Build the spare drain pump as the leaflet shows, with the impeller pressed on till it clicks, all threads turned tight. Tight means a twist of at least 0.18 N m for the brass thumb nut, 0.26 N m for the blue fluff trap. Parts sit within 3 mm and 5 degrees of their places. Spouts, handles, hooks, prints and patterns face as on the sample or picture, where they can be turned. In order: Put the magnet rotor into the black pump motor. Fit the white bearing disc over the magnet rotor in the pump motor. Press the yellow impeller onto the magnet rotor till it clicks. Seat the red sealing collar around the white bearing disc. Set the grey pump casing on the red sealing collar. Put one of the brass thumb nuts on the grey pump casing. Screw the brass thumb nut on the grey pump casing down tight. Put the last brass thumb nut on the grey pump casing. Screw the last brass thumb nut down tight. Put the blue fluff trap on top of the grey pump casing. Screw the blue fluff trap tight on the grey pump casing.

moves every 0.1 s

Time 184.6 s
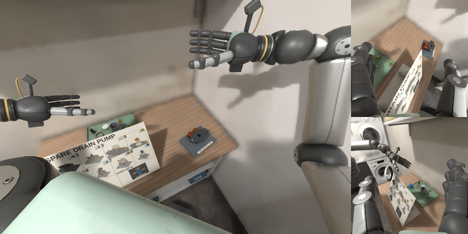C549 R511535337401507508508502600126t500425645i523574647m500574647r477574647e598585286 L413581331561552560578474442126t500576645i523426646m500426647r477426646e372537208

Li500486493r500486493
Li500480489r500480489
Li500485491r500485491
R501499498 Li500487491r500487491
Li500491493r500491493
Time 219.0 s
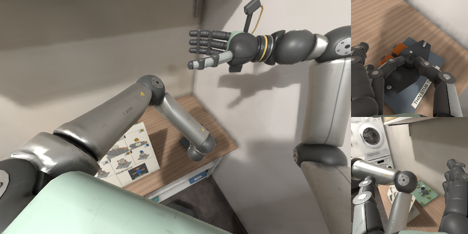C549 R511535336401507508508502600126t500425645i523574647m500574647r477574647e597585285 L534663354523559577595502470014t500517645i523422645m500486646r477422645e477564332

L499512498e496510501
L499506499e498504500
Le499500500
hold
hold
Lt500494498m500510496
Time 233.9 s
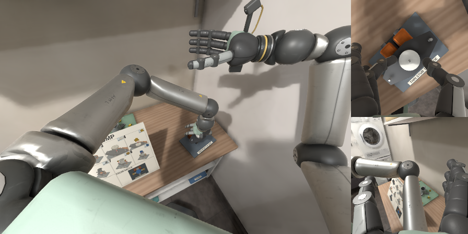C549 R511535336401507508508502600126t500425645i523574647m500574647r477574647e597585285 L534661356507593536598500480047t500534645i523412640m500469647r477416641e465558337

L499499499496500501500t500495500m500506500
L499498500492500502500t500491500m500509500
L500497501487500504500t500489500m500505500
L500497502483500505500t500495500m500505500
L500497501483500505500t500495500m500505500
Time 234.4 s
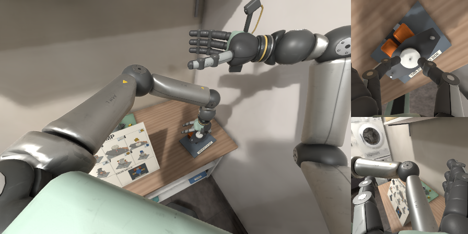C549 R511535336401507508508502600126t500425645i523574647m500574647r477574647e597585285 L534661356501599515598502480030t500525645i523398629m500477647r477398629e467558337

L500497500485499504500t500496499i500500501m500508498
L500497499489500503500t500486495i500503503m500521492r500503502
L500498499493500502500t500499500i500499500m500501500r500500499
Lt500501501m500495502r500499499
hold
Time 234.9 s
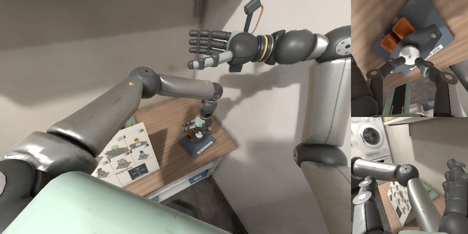C549 R511535336401507508508502600126t500425645i523574647m500574647r477574647e597585285 L534660356496600500598503481019t500520644i523398630m500483646r477398629e473558335

hold
hold
L499502499
L499505499
L499507499
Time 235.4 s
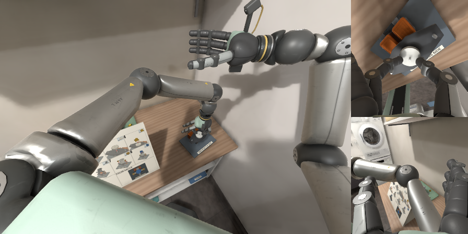C549 R511535336401507508508502600126t500425645i523574647m500574647r477574647e597585285 L534662356496600500598504481023t500521645i523399630m500480646r477397629e473559335

L499508499
L499509499
L498511499
L498513499t500501500
L498516499t500500501i500499499
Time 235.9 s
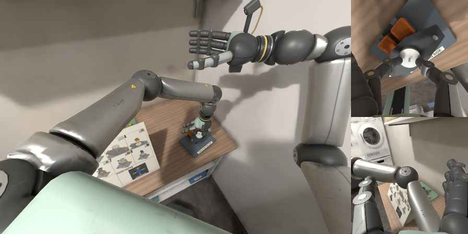C549 R511535336401507508508501600126t500425645i523574647m500574647r477574647e598586286 L535663357497600501598503481023t500520644i523399630m500480645r477397629e474561335

L498516499t500495499i500501500m500507499r500503502
Lt500489497i500503502m500518495r500506505
Lt500481493i500504504m500530488r500506505
Lt500480491i500505504m500530486r500506505
Lt500486495i500504503m500520492r500506505
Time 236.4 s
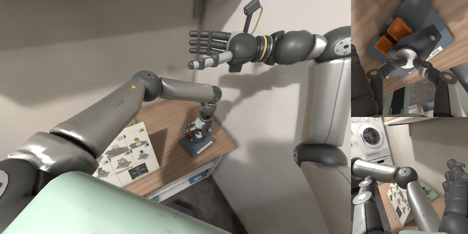C549 R511535337401507508508502600126t500425645i523574647m500574647r477574647e597586286 L536664357498600500598502480009t500515642i523405636m500488642r477403634e474561335

L493511500t500490497i500505503m500514495r500507505
L494502500t500491498i500504503m500513497r500507504
L491493500500497502500i500504503m500511497r500507504
L484484502500490502500t500504502i500501500m500491504r500501501e490486504
L475479505500482501500t500504502i500491493m500488504r500485489e483479508
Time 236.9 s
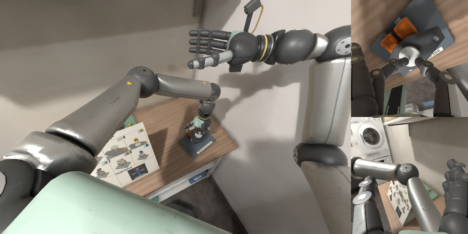C549 R511535336401507508508502600126t500425645i523574647m500574647r477574647e597585284 L533661356497600500599502487010t500519644i523411640m500491643r477412640e470558335

L465485507500475501500r500486490
L462494507500470500500t500502501i500489491m500495502
L460499509500468500500i500494495r500496496e467497506
L461501509500468500500m500501500r500498498e468497505
L461500509500468500500i500496497e465502503
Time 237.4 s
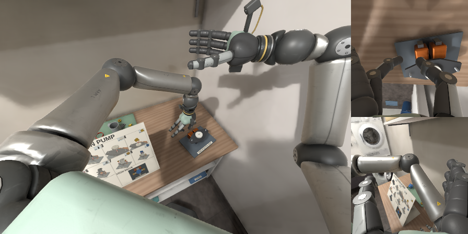C549 R511535336401507508508502600126t500425645i523574647m500574647r477574647e598585285 L512658361498600499589503545023t500521645i523403634m500480647r477400632e453554339

L460500508500468500500r500496497e463506501
L458499509500468500500i500496496e464504500
L456500510500468500500i500497497r500498498
L454501510500468500500
L452501511500468500500
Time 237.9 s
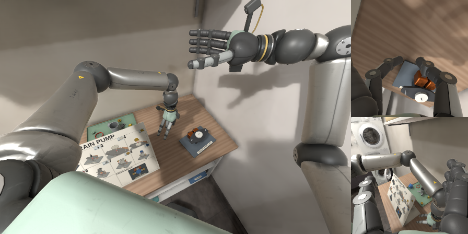C549 R511535336401507508508502600126t500425645i523574647m500574647r477574647e598585285 L488658367499600498548502588022t500521645i523398630m500481647r477397629e431556339

L450501511501468500500i500499499
L448501512501468500500
L446501512500468500500
L443502513500469500500
L441502513501470500500e468500487
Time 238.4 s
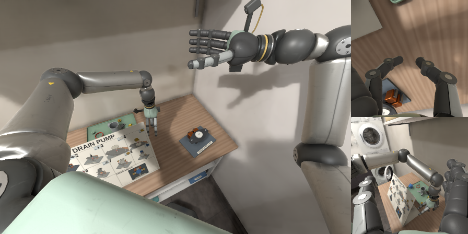C549 R511535336401507508508502600126t500425645i523574647m500574647r477574647e598585285 L459659374500600498489501599022t500521645i523398629m500481647r477397629e410558332

L439502513501472500500
L441502514501474500500
L441503513500476500500
L446503512500480500500
L454505510501484501500
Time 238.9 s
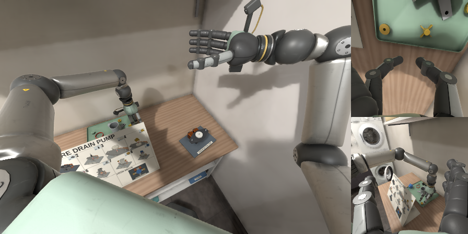C549 R511535336401507508508502600126t500425645i523574647m500574647r477574647e598585285 L428661382500600499448501585022t500521645i523398629m500481647r477397629e395559324

L463509508501488501500
L473512505500492501500
L482510503500496500500
L490507501500498500500
L496502500
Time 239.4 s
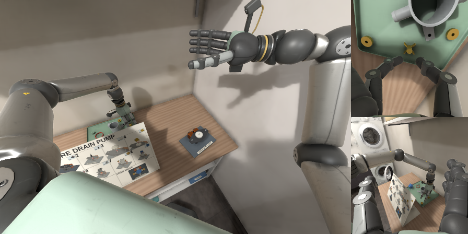C549 R511535336401507508508502600126t500425645i523574647m500574647r477574647e598585285 L416667384500600499438501579022t500521645i523398629m500481647r477397629e393562322

hold
hold
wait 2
L502499498
hold
hold
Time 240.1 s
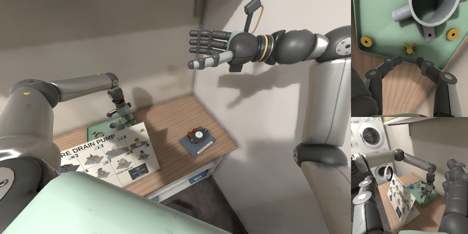C549 R511535336401507508508502600126t500425645i523574647m500574647r477574647e598585285 L417667384500600499438501579022t500521645i523398629m500481647r477397629e393562323

L502507499
L502516499501499500500
L501522498
L501522499
L501518499
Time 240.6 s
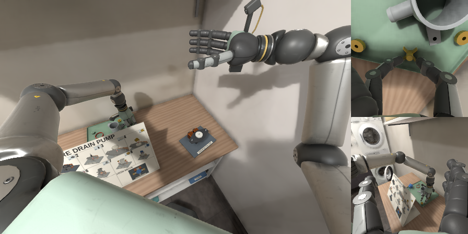C549 R511535336401507508508502600126t500425645i523574647m500574647r477574647e598585285 L417676384500600500438500578022t500521645i523398629m500481647r477397629e396566324

L501511498
L501504499
hold
L500499498
L500499498
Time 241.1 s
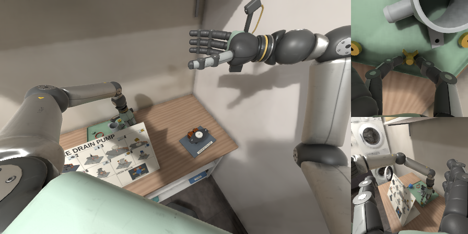C549 R511535336401507508508502600126t500425645i523574647m500574647r477574647e598585285 L417679384500600500438500578022t500521645i523398629m500481647r477397629e397568324

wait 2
Lt500496500m500504500
Lt500494500m500506500
Lm500506500
Lt500494500m500506500
Lt500494500m500506500
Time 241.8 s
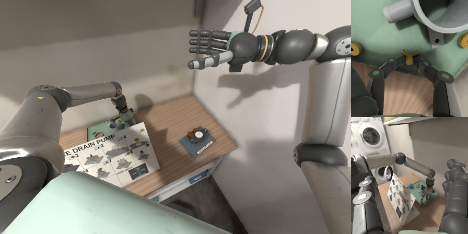C549 R511535336401507508508502600126t500425645i523574647m500574647r477574647e598585285 L417679384500600500438500578013t500516645i523398629m500486647r477397629e397568324

Lt500498499m500504498
Lt500495498i500504503m500509496r500504503
Lt500495497i500506505m500510495r500506505
Lt500493497i500506505m500510496r500506505
Li500506505r500506505
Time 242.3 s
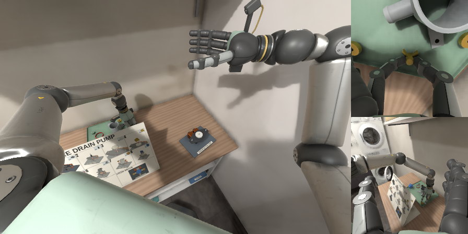C549 R511535336401507508508502600126t500425645i523574647m500574647r477574647e598585285 L417679384500600500438500578009t500515645i523402633m500487647r477402633e397568324

Li500506505r500506505
Li500507505r500507505
Li500507504r500507504
L501494499i500507504
L501486499i500507504r500505503e501491503
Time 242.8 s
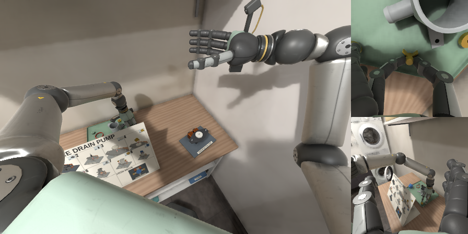C549 R511535336401507508508502600126t500425645i523574647m500574647r477574647e598585285 L417678384500600500438500578009t500514645i523412640m500487647r477412640e397568324

L503474498i500506503r500506503
L506464497500501501500
L518463493500503501500
L538470489500507500500
L551480486499509500500
